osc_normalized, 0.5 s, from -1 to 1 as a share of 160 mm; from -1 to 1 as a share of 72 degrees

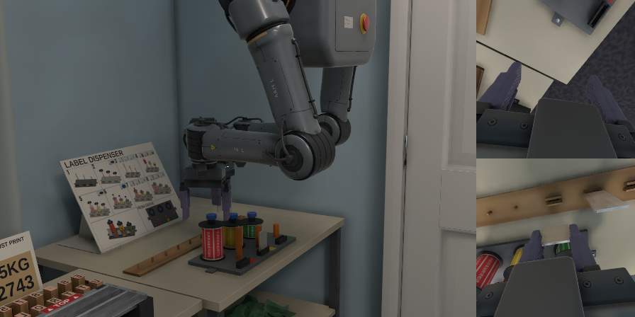R 417 -206 897, 0 0 -100, 0 -100 0, 39. L 247 118 954, 0 0 -100, -94 -34 0, 94. Base. Camera -547 1247 1347, 52 -84 -18, -85 -52 -2

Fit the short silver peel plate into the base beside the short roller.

[-0.675, 0.010, 0.129, 0.000, 0.000, 0.000, 1.00, 0.000, 0.000, 0.000, 0.000, 0.000, 0.000, -0.99, 0.000, 0.000, 0.000]
